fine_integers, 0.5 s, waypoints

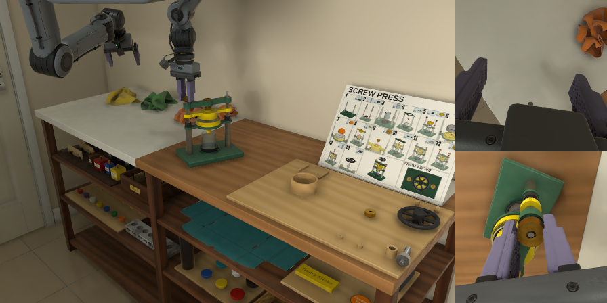R 436 10 239, 0 1 -100, 33 94 1, 29. L 608 324 320, 54 16 -83, 31 -95 2, 94. Base. Camera -896 -480 648, 89 23 -40, 24 -97 -2
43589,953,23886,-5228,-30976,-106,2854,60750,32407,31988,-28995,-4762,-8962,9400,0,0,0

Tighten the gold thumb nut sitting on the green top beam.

43589,952,23886,-11314,-29317,-102,23,60778,32391,31990,-28997,-4762,-8963,9400,1,3,0
